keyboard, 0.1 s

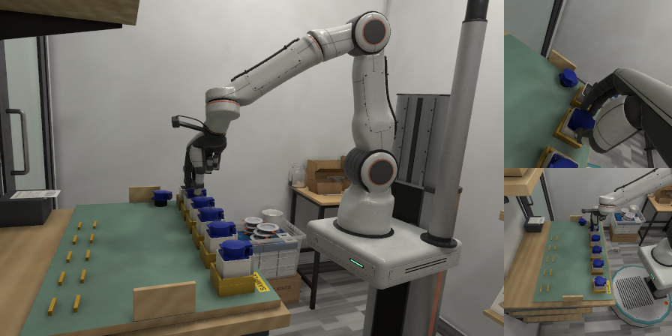R -156 270 1018, -6 100 1, -36 -3 93, 37, tips 22 36 176, 34 95 178, 9 94 178, -15 61 79, -31 59 72. Base. Camera 380, 1 19 98, 100 -5 0

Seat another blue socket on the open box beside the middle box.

> z4 thumb 0 -2 0 index 0 1 0 middle 0 2 0
